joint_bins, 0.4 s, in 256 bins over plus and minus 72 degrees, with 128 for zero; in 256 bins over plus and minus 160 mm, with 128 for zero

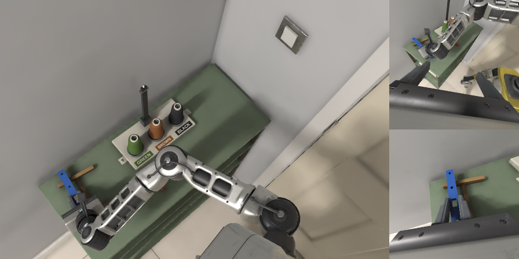R joints 78 17 -106 78 -149 85 113, 599 -158 37, 63 -47 -62, -59 -81 0, 21. L joints 56 37 -30 108 -76 89 -28, 409 74 277, -5 -79 -62, -100 3 4, 110. Torso joints 436. Camera 270 7 1179, 4 -41 -91, -94 -31 10

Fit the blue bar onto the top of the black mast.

142 166 125 170 122 111 109 0 128 128 128 128 128 128 128 255 128
